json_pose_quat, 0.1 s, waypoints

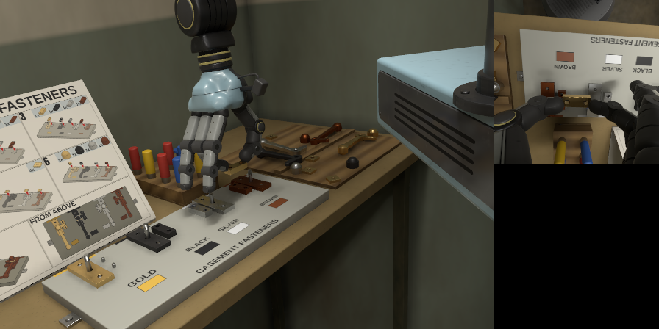R 452 413 92, -13 -6 -99, -71 71 5, 37, tips 0 -32 159, 30 96 176, 0 29 160, -30 95 176. Base. Camera -372 403 401, 94 -1 -35, -6 -99 -11
{"arm": {"position": [0.452, 0.413, 0.092], "rotation": [0.070, 0.383, -0.921, 0.003], "gripper": 0.037, "thumb": [0.000, -0.032, 0.159], "index": [0.030, 0.096, 0.176], "middle": [0.000, 0.029, 0.160], "ring": [-0.030, 0.095, 0.176]}, "base": [0.000, 0.000, 0.000]}

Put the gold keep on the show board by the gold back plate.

{"arm": {"position": [0.373, 0.508, 0.092], "rotation": [0.068, 0.660, -0.748, 0.015], "gripper": 0.023, "thumb": [0.000, -0.024, 0.155], "middle": [0.000, 0.016, 0.155]}}
